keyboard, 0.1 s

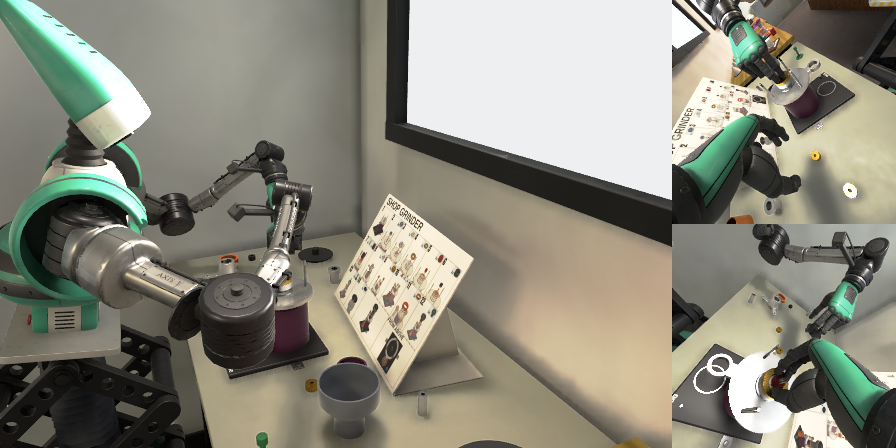R -130 472 997, 0 100 0, -28 0 96, 15, tips 15 30 125, 24 61 126, 6 59 126, -10 43 56, -22 42 51. L -152 482 1214, 0 100 -1, -37 1 93, 55, tips 15 -12 124, 24 -82 126, 6 -81 125, -10 -40 66, -22 -39 60. Base. Camera 651, -1 35 94, 100 2 0

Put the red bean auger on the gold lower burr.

R> r4 z7 thumb 0 -3 0 index 0 4 0 middle 0 5 0 ring 0 0 1 little 0 -1 1
